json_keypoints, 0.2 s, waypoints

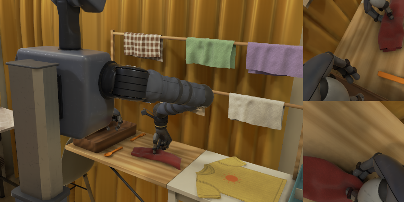R 499 -117 26, -48 7 -87, 86 -13 -49, 2, tips 16 41 122, 23 59 124, 6 57 124, -10 42 57, -22 41 52. L 498 137 103, 0 0 -100, -69 72 0, 26, tips 15 -26 124, 24 -67 126, 6 -68 125, -10 -40 66, -21 -39 59. Base. Camera -715 -689 680, 86 43 -28, 46 -89 4
{"right": {"points": [557.5, -125.4, 130.1, 489.7, -115.1, 31.0, 509.0, -118.0, 20.1], "thumb": [16.1, 40.7, 122.2], "index": [23.2, 58.6, 124.4], "middle": [6.4, 57.4, 124.1], "ring": [-9.7, 42.0, 57.5], "little": [-21.8, 40.5, 52.3]}, "left": {"points": [498.0, 137.2, 222.7, 481.6, 154.0, 102.8, 513.7, 120.5, 102.7], "thumb": [15.1, -26.0, 124.0], "index": [23.6, -67.1, 125.5], "middle": [6.1, -67.8, 125.1], "ring": [-10.3, -40.2, 65.8], "little": [-21.1, -39.3, 59.2]}, "base": [0.0, 0.0, 0.000]}

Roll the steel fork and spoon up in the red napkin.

{"right": {"points": [544.5, -123.2, 133.9, 469.9, -112.6, 35.5, 526.2, -120.4, 11.3], "thumb": [15.1, 16.7, 124.2], "index": [23.2, 76.6, 125.4], "middle": [6.4, 75.5, 125.1], "ring": [-9.7, 41.0, 62.5], "little": [-20.9, 39.6, 58.3]}, "left": {"points": [498.1, 137.3, 222.8, 481.6, 154.2, 102.8, 514.0, 120.4, 102.7], "thumb": [14.7, -25.5, 124.2], "index": [23.7, -67.7, 125.8], "middle": [6.8, -67.2, 125.7], "ring": [-10.4, -40.3, 65.3], "little": [-20.8, -39.4, 59.2]}, "base": [0.0, 0.0, -0.001]}
